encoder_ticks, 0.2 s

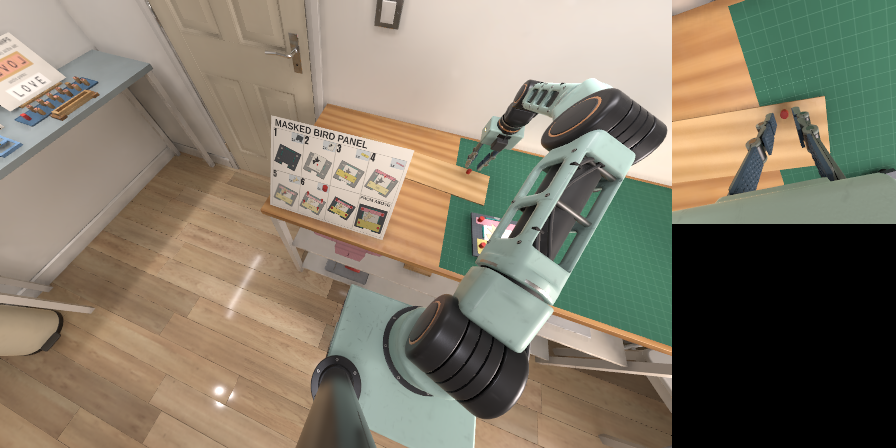R joints 20 66 19 54 -19 55 -2, 718 -131 882, 13 0 -99, -1 -100 0, 30. Torso joints 397. Base. Head 20 62. Camera -20 157 1514, 44 16 -88, 34 -94 0
2271,2796,2261,2662,1833,2676,2023,30,397,0,0,2048,2275,2753

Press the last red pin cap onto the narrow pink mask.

2270,2803,2260,2660,1833,2671,2022,30,397,0,0,2048,2275,2753
